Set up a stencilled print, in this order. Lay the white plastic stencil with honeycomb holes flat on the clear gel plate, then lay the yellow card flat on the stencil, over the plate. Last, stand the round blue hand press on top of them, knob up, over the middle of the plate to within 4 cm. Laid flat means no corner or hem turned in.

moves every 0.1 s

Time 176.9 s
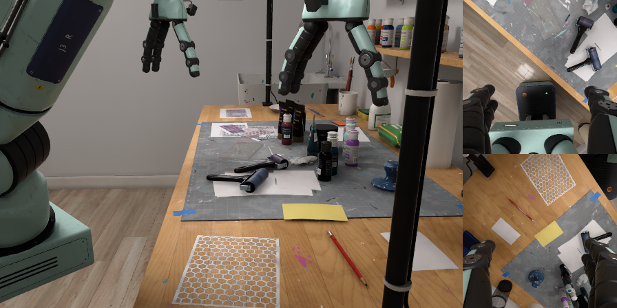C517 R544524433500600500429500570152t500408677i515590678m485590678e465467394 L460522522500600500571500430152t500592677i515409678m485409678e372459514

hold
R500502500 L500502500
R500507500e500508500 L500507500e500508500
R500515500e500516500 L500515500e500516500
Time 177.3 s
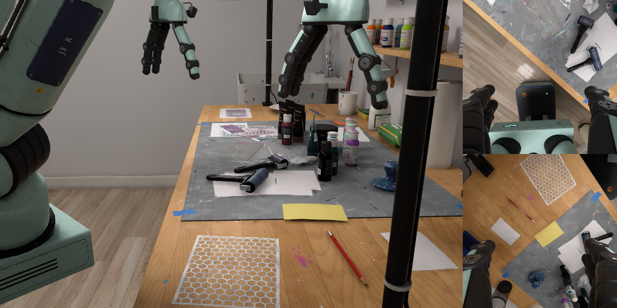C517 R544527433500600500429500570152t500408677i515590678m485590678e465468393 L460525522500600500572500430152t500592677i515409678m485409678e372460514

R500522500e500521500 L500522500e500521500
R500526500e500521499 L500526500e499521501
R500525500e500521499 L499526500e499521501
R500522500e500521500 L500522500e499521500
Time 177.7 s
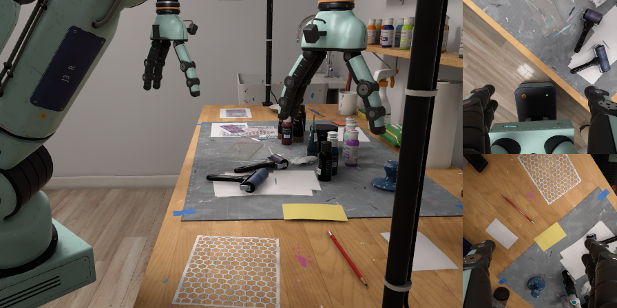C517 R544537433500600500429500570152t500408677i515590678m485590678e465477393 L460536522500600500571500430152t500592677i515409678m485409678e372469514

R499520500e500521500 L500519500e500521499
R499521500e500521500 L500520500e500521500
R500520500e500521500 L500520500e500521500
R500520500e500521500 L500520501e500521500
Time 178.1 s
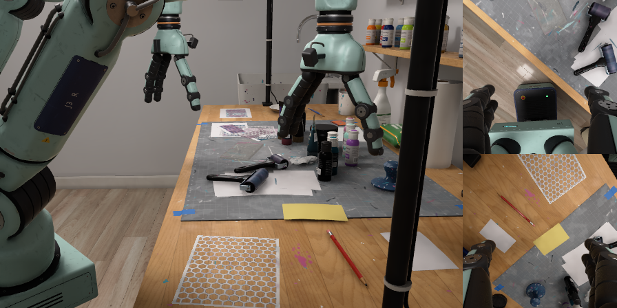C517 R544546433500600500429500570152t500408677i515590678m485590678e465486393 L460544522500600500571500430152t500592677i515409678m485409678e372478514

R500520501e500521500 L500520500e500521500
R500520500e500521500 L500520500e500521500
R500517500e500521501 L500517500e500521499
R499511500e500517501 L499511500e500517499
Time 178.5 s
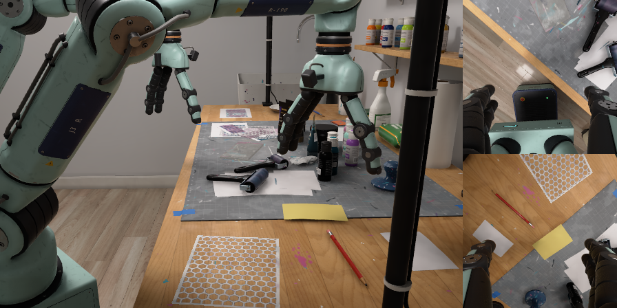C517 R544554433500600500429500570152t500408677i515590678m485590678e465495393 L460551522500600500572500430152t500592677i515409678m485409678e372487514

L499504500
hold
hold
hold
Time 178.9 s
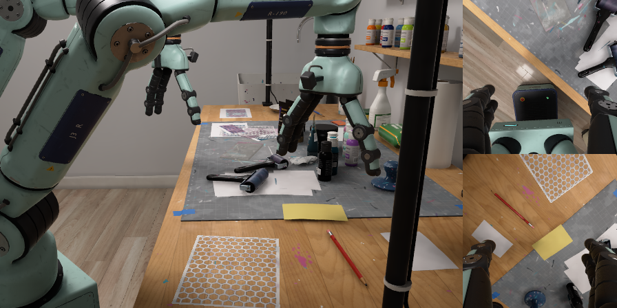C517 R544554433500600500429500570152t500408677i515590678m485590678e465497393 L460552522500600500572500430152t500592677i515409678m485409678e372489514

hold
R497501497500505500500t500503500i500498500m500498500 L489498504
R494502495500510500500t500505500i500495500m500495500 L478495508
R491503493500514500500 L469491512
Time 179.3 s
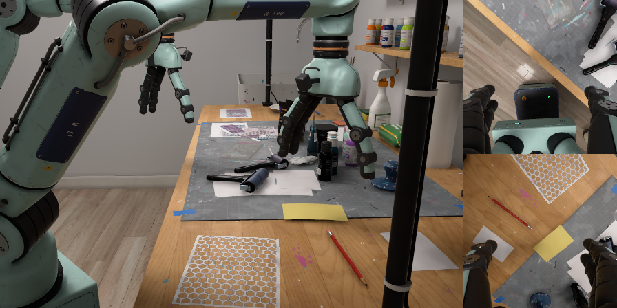C517 R542555432500600500436500577152t500412677i515586679m485586679e463496393 L454551524500600500571500430152t500592677i515409678m485409678e367487515

R489504492500516500500t500502500i500499500m500499500 L465490514
R489505491500518500500t500510503i500493502m500493502 L463490515
R488504491500519500500t500501500i500499500m500499500 L462490514
R489504490500519500500t500507502i500493502m500493502 L463491514
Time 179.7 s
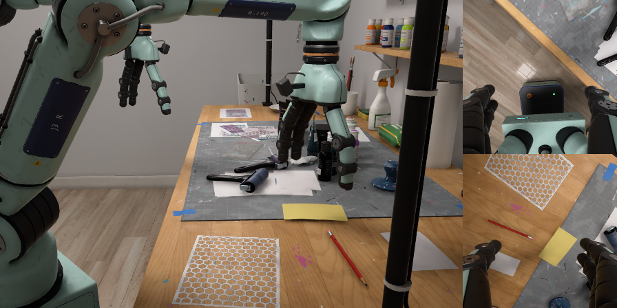C517 R537557428500600500459500591142t500417678i515582679m485582679e457492391 L439547530501600500572500430152t500592677i515409678m485409678e352482517

R489504490500518500500t500496498i500502499m500502499 L464491513
R488504490500518500500 L468491512
R488505491500518500500 L472492510
R488505491501518500500i500502499m500502499 L478494508
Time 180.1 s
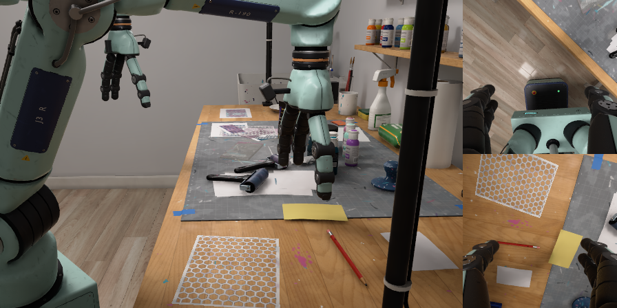C517 R532559424500600500485500599147t500415677i515584679m485584679e451488391 L425543535501600500571500430152t500592677i515409678m485409678e339480518

R488505490501518500500 L483496507
R489504491500518500500 L490498504
R489504491500519500500
R489505490500519500500
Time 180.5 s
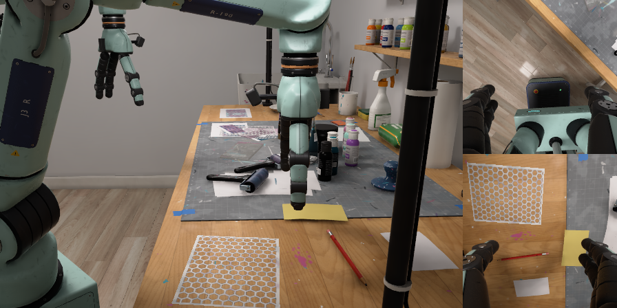C517 R528561420501600501513499599147t500414677i515584678m485584678e444485391 L422543537500600500571500430152t500592677i515409678m485409678e335479519

R488504490500518500500
R488504491500518500500
R489504491500518500500
R489505491500518500500
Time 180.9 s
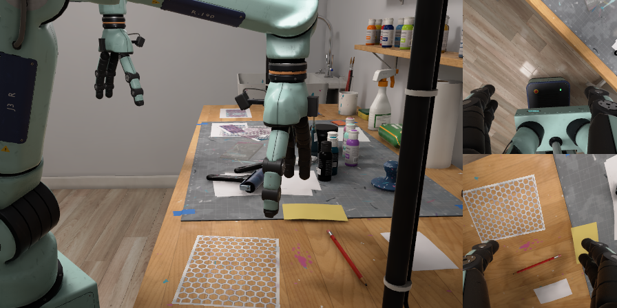C517 R523563416501600501539499592147t500414677i515584678m485584678e438482392 L422543536500600500571500430152t500592677i515409678m485409678e335479519

R488505490500518500500
R488504491500518500500
R488504491500518500500
R489505491500519500500
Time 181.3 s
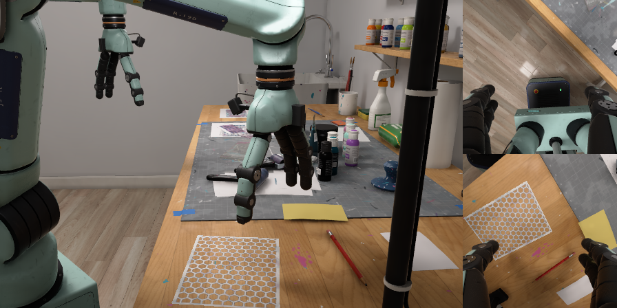C517 R518565412501600500562499578147t500414677i515584678m485584678e432480393 L422543536500600500571500430152t500592677i515409678m485409678e335479519

R489505490500519500500
R489504491500518500500
R488504491500518501500
R488504491500518500500e489496508
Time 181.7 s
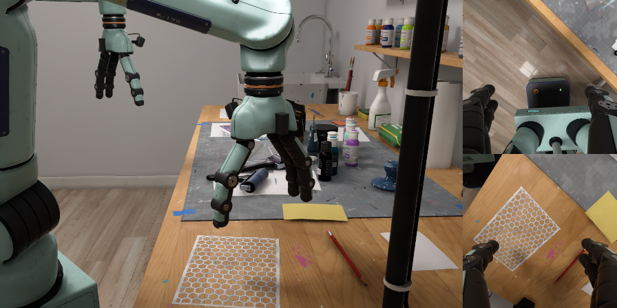C517 R513567408501600500582499558147t500414677i515584678m485584678e427479394 L422543536500600500571500430152t500592677i515409678m485409678e335479519

R488505490500518500500e488496509
R489504490500518500500
R489504491500518500500
R488504491500518500500
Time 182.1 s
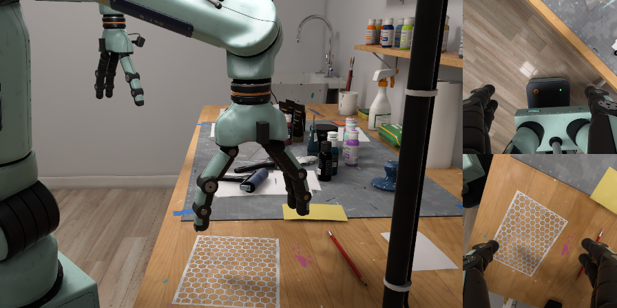C517 R508569404501600500594499534147t500414677i515584678m485584678e422477398 L422543536500600500571500430152t500592677i515409678m485409678e335479519

R488505491500519500500
R489505491500519500500
R489504491500517500500
R489504492500516500500
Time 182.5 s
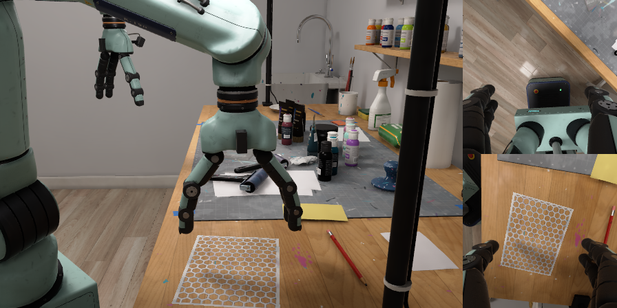C517 R504571400502600500599499511147t500414677i515584678m485584678e417476400 L422543536500600500571500430152t500592677i515409678m485409678e335479519

R491503492500514500500
R493503493500512501500
R494502495500510500500
R496502498500506500500
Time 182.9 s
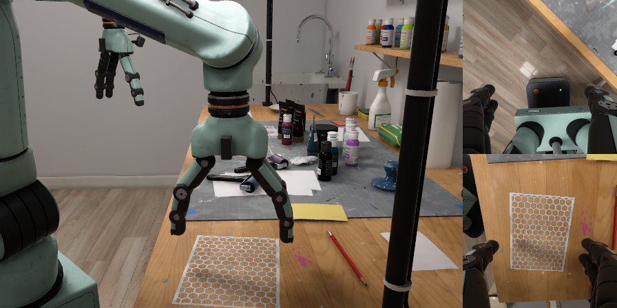C517 R500572398501600500600499492147t500414677i515584678m485584678e415476402 L422543536500600500571500430152t500592677i515409678m485409678e335479519

hold
R500500500
hold
hold
hold
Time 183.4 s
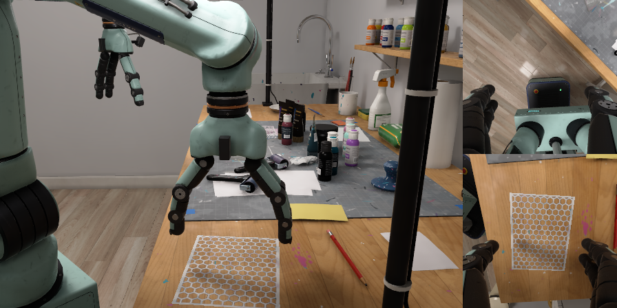C517 R500572397501600500599499490147t500414677i515584678m485584678e414476402 L422543536500600500571500430152t500592677i515409678m485409678e335479519

R501509501
R501519502
R501524502e509501499
R500524501
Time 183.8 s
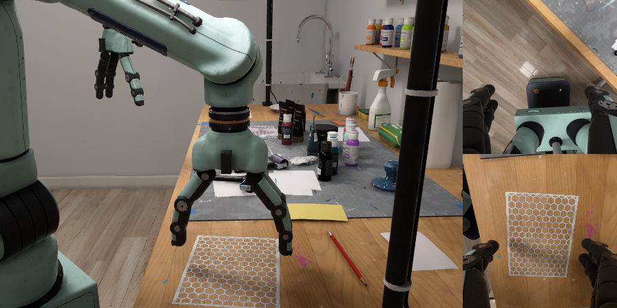C517 R500579398501600500599499490147t500414677i515584678m485584678e417476401 L422543536500600500571500430152t500592677i515409678m485409678e335479519

R500521501
R500518501
R500513500
R500509500
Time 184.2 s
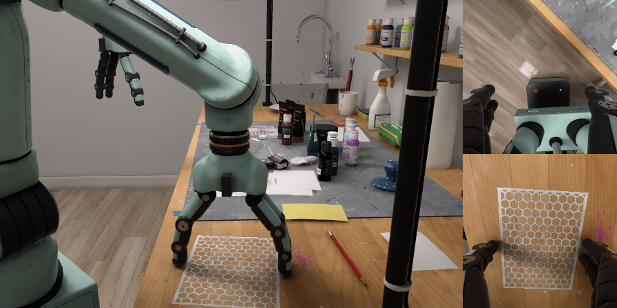C517 R500586398501600500599499490147t500414677i515584678m485584678e420477400 L422543536500600500571500430152t500592677i515409678m485409678e335479519

R500505500
hold
hold
R499503500t500505501i500497500m500497500
R499502500t500509500i500493500m500493500
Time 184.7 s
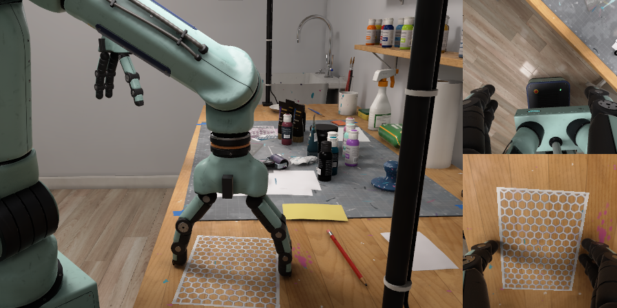C517 R500587398500600500599500490148t500414676i515584678m485584678e421477399 L422543536500600500571500430152t500592677i515409678m485409678e335479519

Rt500512500i500489500m500490500
R500502500t500513501i500487501m500488501
Rt500511501i500487500m500487500
Rt500510501i500487500m500487500
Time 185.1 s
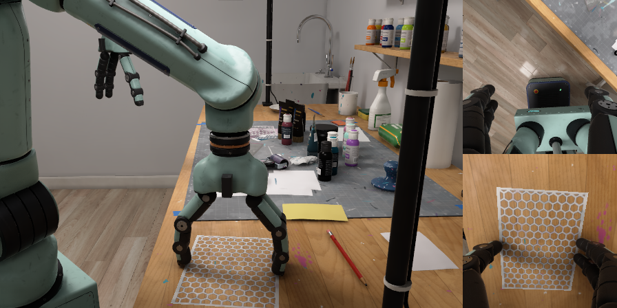C517 R500587398501600500599499490127t500422676i515572678m485572678e421477400 L422543536500600500571500430152t500592677i515409678m485409678e335479519

R500502500t500509501i500487500m500487500
R500501500t500509501i500487501m500488501
R500500499t500510501i500487501m500487501
R500499499t500510501i500487501m500487501
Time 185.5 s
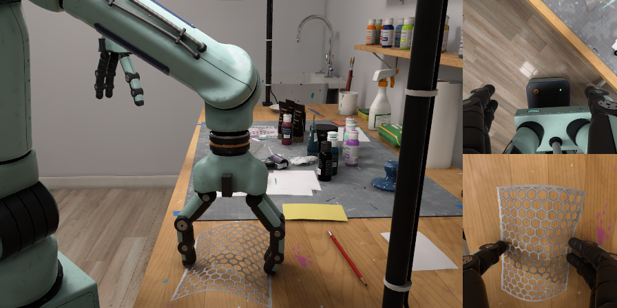C517 R500586398501600500599499490106t500431676i515559678m485559678e420477400 L422543536500600500571500430152t500592677i515409678m485409678e335479519

R500499500t500510500i500488500m500488500
R500498500t500510500i500489500m500489500
R500498500t500510500i500495500m500495500
R500498500t500510500i500495500m500495500
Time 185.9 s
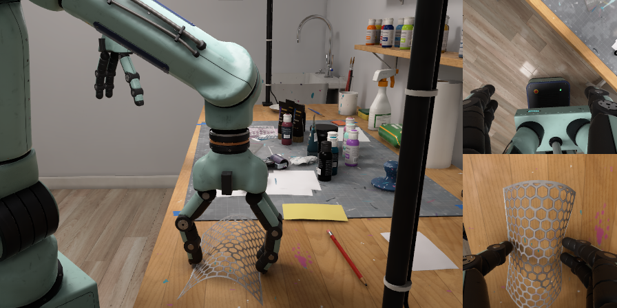C517 R500586398501600500599499490086t500440676i515548678m485549678e420477400 L422543536500600500571500430152t500592677i515409678m485409678e335479519

Rt500510500
Rt500510500
Rt500501501i500496500m500496500
Rt500503500i500493499m500493499
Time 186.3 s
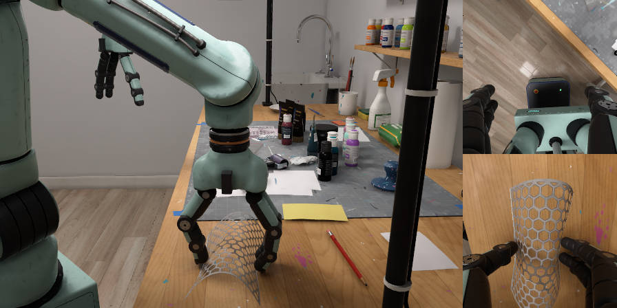C517 R500585398501600500599499490074t500449677i515545678m485545678e420477400 L422543536500600500571500430152t500592677i515409678m485409678e335479519

Rt500504499i500492499m500492499
Rt500505499
R500498500t500505500i500495500m500495500
R500494500i500496500m500496500
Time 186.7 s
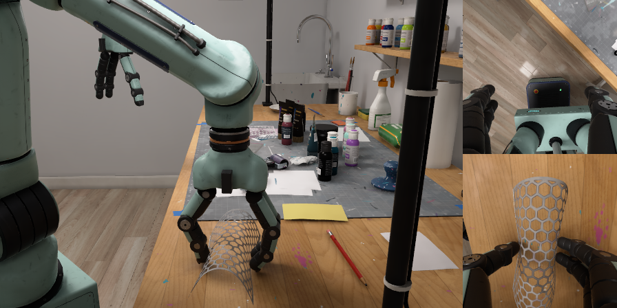C517 R500585398501600500599499490062t500453676i515538677m485538677e420477400 L422543536500600500571500430152t500592677i515409678m485409678e335479519

R500489500t500502500
R499485500t500501500
R500482500
R500481500
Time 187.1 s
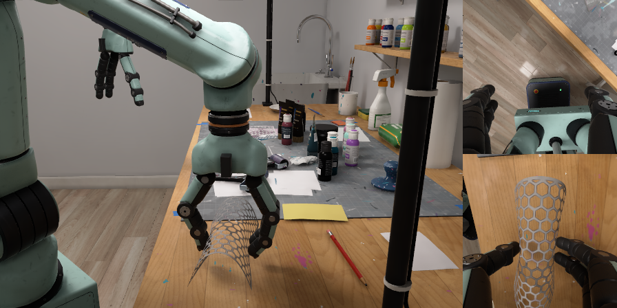C517 R500578398501600500599499490060t500454676i515537677m485537678e417476401 L422543536500600500571500430152t500592677i515409678m485409678e335479519

R500487500
hold
hold
Rt500499500
R500499501
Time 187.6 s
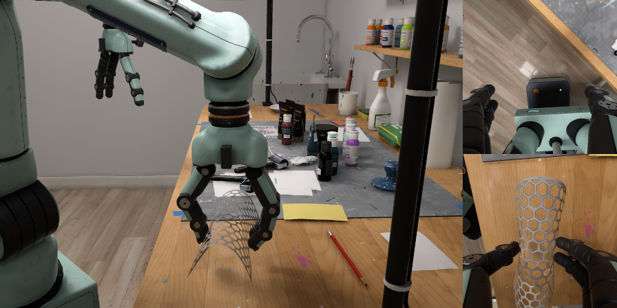C517 R500576398501600500599499490060t500454676i515537677m485537678e416476402 L422543536500600500571500430152t500592677i515409678m485409678e335479519

R500493509
R501485518
R501478529501501500500e495499507
R502475538
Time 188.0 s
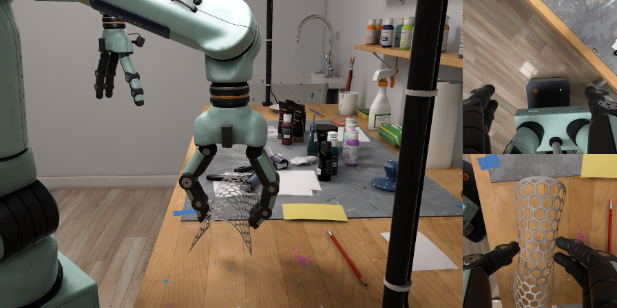C517 R501570405501600500599499489061t500453676i515536677m485536678e414476403 L422543536500600500571500430152t500592677i515409678m485409678e335479519

R502477546501501500500
R502481550501502500500
R503488552501503500500
R503493554502503500500
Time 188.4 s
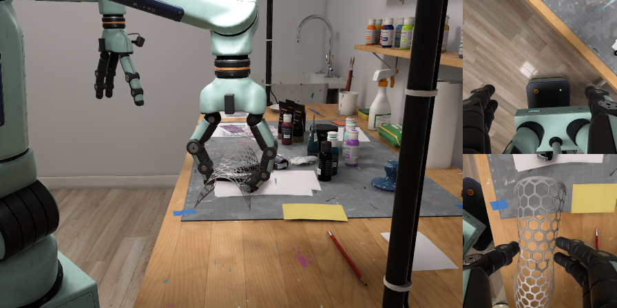C517 R502562429502600501599499486061t500453676i515536677m485536678e416476403 L422543536500600500571500430152t500592677i515409678m485409678e335479519

R503497555502502500500
R502500554502502500500e525505493
R503501549502502499500
R503501543502502499500
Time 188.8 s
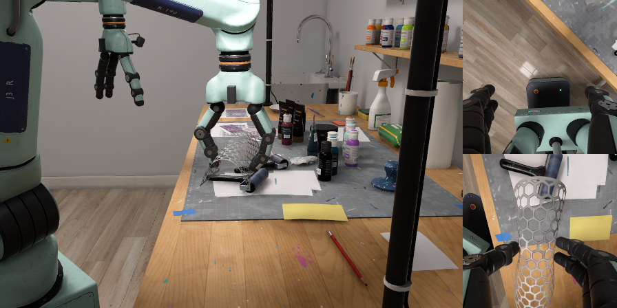C517 R503561451502600502598498483061t500453676i515536677m485536678e427478400 L422543537500600500571500430152t500592677i515409678m485409678e335479519

R502501540
R502501538502501500500e547519482
R502501536e546520490
R502501538501502500500
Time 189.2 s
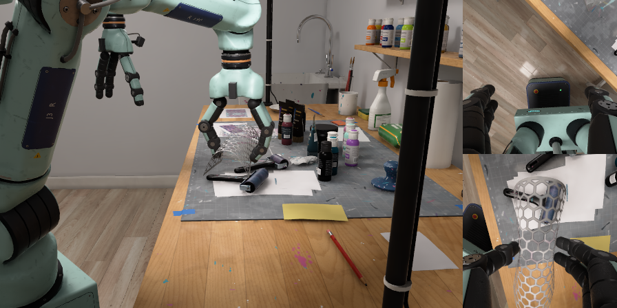C517 R503562467502600504598499481061t500453676i515536677m485536678e447486393 L422542536500600500571500430152t500592677i515409678m485409678e335479519

R503501540501502499500
R502501541501502499500
R501501544
R502501547502501500500
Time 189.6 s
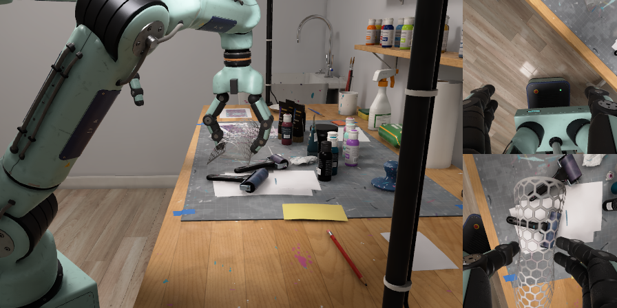C517 R504562485502600504598499478061t500453676i515536677m485536678e464495399 L422543536500600500572500430152t500592677i515409678m485409678e335479519

R503501550502502500500
R503501553502502499500e527521540
R503501555502502499500e523521545
R503501555502502499500e516519548
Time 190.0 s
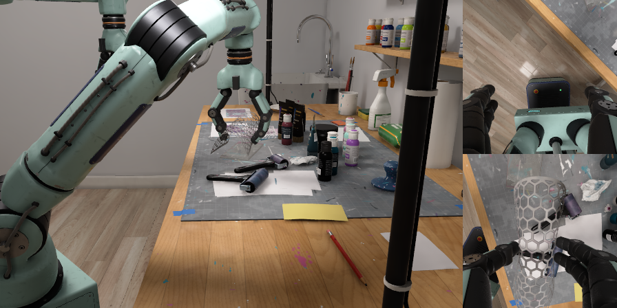C517 R506563508503600506597499475061t500453676i515536677m485536678e476504417 L422543536500600500572500430152t500592677i515409678m485409678e335479519

R502501554501502499500e510517550
R502501554501502499500e505517552
R503501555502502499500e500518554
R503501555502502499500e495519556
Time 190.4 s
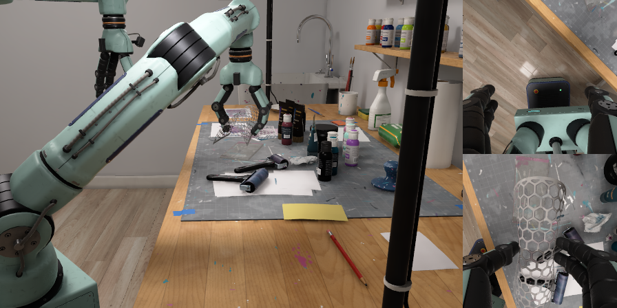C517 R506563528503600507596499472061t500453676i515536677m485536678e478511440 L422543536500600500572500430152t500592677i515409678m485409678e335479519

R503503552502502499500e491520555
R503506547502502499500
R504509542502502499500
R504518537
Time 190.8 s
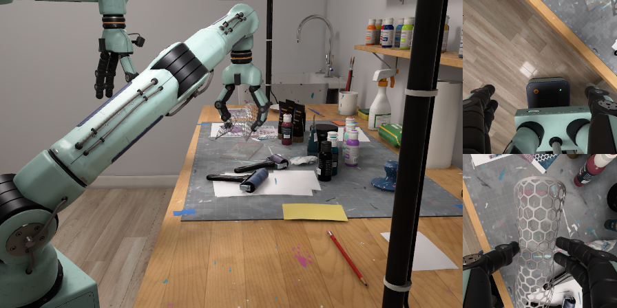C517 R507566551503600509595500469061t500453676i515536677m485536678e473520464 L422543536500600500571500430152t500592677i515409678m485409678e335479519

R503528532
R503531524
R503528516
R502523509501501499500
